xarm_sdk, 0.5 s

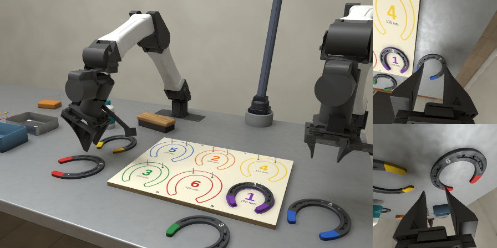R 511 -337 33, 10 -48 -87, 98 20 1, 46. L 428 253 100, 3 -1 -100, -11 99 -1, 49. Camera 1122 270 404, -83 -42 -35, -46 89 1
right.set_servo_cartesian([510.8, -337.4, 32.8, 179.6, 29.2, 101.4])
right.set_gripper_position(522)
left.set_servo_cartesian([428.4, 253.3, 99.6, -179.4, 1.6, -173.4])
left.set_gripper_position(555)

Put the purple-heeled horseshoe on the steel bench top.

right.set_servo_cartesian([457.6, -357.3, 95.8, 178.8, 23.6, 131.3])
right.set_gripper_position(846)
left.set_servo_cartesian([484.7, 173.0, 66.6, -179.9, 7.6, -161.5])
left.set_gripper_position(454)
